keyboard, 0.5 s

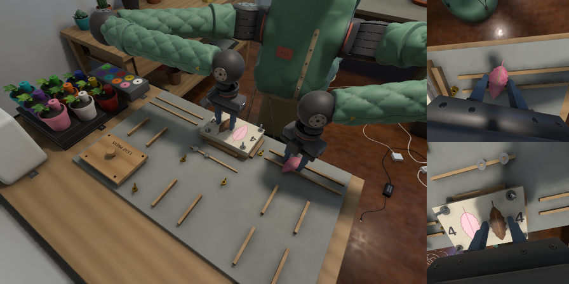R 38 534 551, 0 100 0, -83 0 55, 41. L 244 566 415, 0 100 0, 61 0 -79, 41. Camera 598, 0 75 66, 100 0 0

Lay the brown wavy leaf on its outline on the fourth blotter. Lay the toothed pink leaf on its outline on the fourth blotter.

R> a12 r31 s5 L> a10 r45 w6 e10 x2
